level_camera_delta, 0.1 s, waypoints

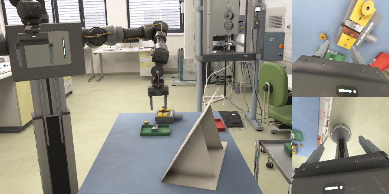R -455 149 1216, 0 100 0, -91 0 -42, 110. L 51 472 1584, -1 100 0, 100 1 4, 65. Base. Camera 562, -1 25 97, 100 4 0

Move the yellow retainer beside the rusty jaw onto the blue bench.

R500500500 L510500502500510499503 B501500500
